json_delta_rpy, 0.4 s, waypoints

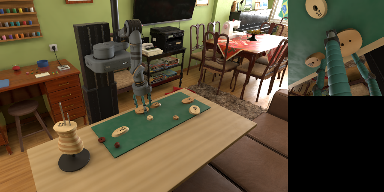R 347 128 824, -1 18 -98, 6 -98 -18, 92. Base. Camera 1224 -502 1526, -71 51 -49, 58 81 -1

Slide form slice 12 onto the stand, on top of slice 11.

{"arm": {"position": {"x": 0.3, "y": 0.3, "z": -0.3}, "rotation": {"roll": 0.0, "pitch": -0.3, "yaw": -1.0}, "grip": 0.63}, "base": {"forward": 0.0, "left": -0.1, "turn_left": 0.0}}
